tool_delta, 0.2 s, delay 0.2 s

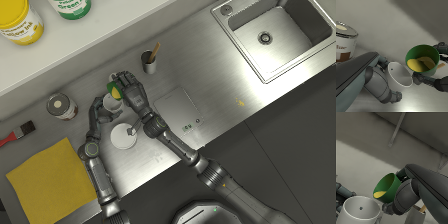R -210 1099 371, -53 61 59, -23 -77 59, 78, tips 18 10 148, 25 111 152, 4 102 149, -15 106 145, -33 107 130. L -256 1188 315, 68 42 60, 67 0 -75, 76, tips 18 -9 148, 24 -103 149, 5 -103 149, -15 -97 145, -33 -100 130. Camera 1267, 0 97 23, 100 0 0

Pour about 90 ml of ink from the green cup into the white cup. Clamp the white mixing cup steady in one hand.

R504500499496490487485t500520499i501498500m500494499r500500500l500501500 L500500500500500500485t501481498i501511500m500507499r500502500l500500500
